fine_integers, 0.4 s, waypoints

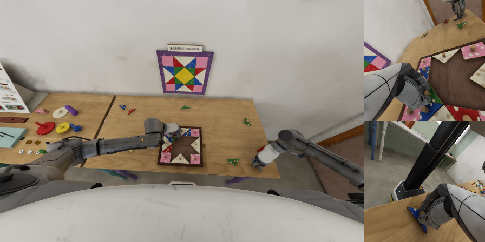R 313 -433 825, 0 0 -100, -57 82 0, 5, tips 17 40 135, 25 62 136, 7 59 135, -11 43 71. L 469 61 831, 0 0 -100, -55 83 0, 9, tips 16 -36 134, 26 -63 136, 7 -59 135, -11 -45 64. Base. Head 2 57. Camera 124 1 1558, 54 2 -84, 4 -100 0
31343,-43290,82507,-9380,29977,22,480,1669,3955,13460,2547,6208,13563,651,5902,13545,-1112,4333,7054,46948,6080,83149,-9028,30055,33,864,1615,-3610,13432,2628,-6281,13582,720,-5907,13535,-1067,-4462,6412,0,0,0,362,9961

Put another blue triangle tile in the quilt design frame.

31332,-43165,83500,-9239,30014,-1,0,1681,4517,13336,2467,5789,13416,639,5590,13401,-1111,4335,6625,47024,6254,84613,-9030,30056,34,2839,1511,-2781,13432,2626,-7260,13578,720,-7136,13534,-1063,-4345,7043,18,23,-11,342,9955
